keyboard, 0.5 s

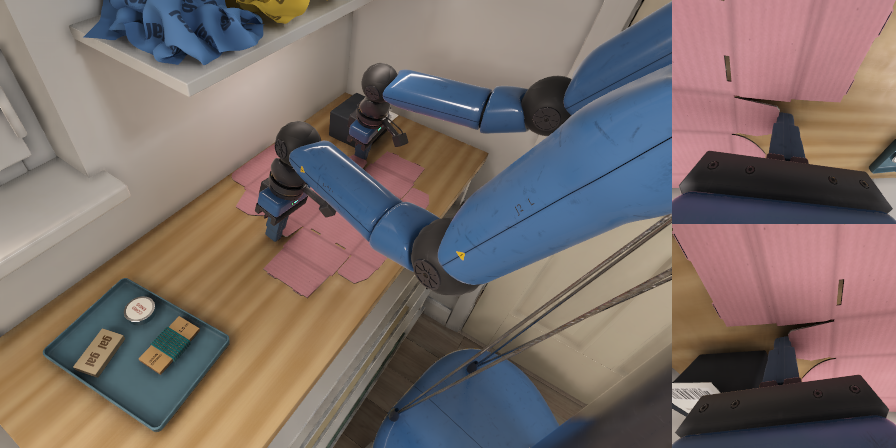R 101 656 839, -6 98 20, -57 13 -81, 0. L -85 655 574, -22 97 -2, -57 -15 -81, 0. Base. Camera 674, 4 73 68, 100 -6 0

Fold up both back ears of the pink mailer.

R> a14 r28 s19 k5 j4 L> d14 r27 w20 i6 l4
